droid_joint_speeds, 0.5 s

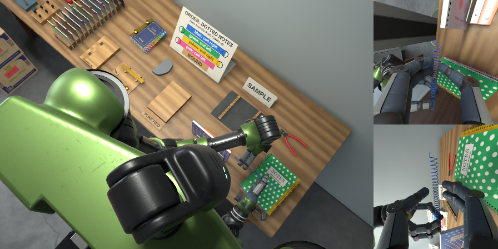R joints -58 -28 79 -131 -83 -43, 370 -131 169, 97 0 -24, -24 -4 -97, 25, tips 0 -22 145, 12 21 147, -12 21 146. L joints -34 9 89 -1 -92 -145, 378 -37 171, -57 -4 -82, 82 -2 -57, 8, tips 0 13 144, 12 -12 146, -12 -12 147. Torso joints 826. Base. Camera 33 -53 1336, 26 23 -94, 65 -76 -1

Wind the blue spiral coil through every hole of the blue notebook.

[-0.02, 0.00, 0.00, 0.01, -0.01, -0.01, 0.80, 0.000, 0.000, 0.000, 0.000, 0.000, 0.000, 0.000, 0.000, 0.000, -0.16, -0.24, 0.36, -0.32, 0.26, 0.16, 1.00, 0.000, 0.000, 0.000, 0.000, 0.000, 0.000, 0.000, 0.000, 0.000, 0.000, 0.000, 0.000, 0.000]
